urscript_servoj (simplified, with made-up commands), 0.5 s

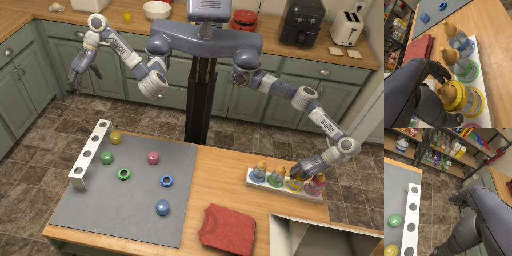R joints -8 108 46 96 -77 -115 -57, 400 -413 405, 0 0 -100, 91 -42 0, 96, tips 15 -12 123, 21 106 124, 4 106 125, -13 107 122, -28 104 102. L joints 71 85 -81 40 117 -99 -99, 448 526 128, 0 0 -100, -31 95 0, 64, tips 15 -7 124, 24 -86 125, 6 -86 125, -10 -41 61, -21 -39 56. Torso joints 612. Base. Camera 1198 104 1113, -68 -7 -73, -17 98 7
right: servoj([-0.1411, 1.8790, 0.7965, 1.6680, -1.3456, -2.0112, -0.9935])
right: rq_move(0)
right: set_thumb([0.015, -0.012, 0.123])
right: set_index([0.021, 0.106, 0.124])
right: set_middle([0.004, 0.106, 0.125])
right: set_ring([-0.013, 0.107, 0.122])
right: set_little([-0.028, 0.104, 0.102])
left: servoj([1.2395, 1.4852, -1.4200, 0.7008, 2.0377, -1.7356, -1.7352])
left: rq_move(84)
left: set_thumb([0.015, -0.007, 0.124])
left: set_index([0.024, -0.086, 0.125])
left: set_middle([0.006, -0.086, 0.125])
left: set_ring([-0.010, -0.041, 0.061])
left: set_little([-0.021, -0.039, 0.056])
set_torso([0.612])
set_base([0.000, 0.000, 0.0000])

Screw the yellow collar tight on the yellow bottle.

right: servoj([-0.1408, 1.8772, 0.7986, 1.6674, -1.3441, -2.0094, -0.9925])
left: servoj([1.5662, 1.4680, -1.4836, 1.2414, 1.9184, -1.1739, -0.8586])
left: rq_move(86)
left: set_index([0.023, -0.086, 0.125])
left: set_ring([-0.010, -0.041, 0.065])
left: set_little([-0.021, -0.039, 0.058])
set_base([0.000, 0.000, 0.0002])
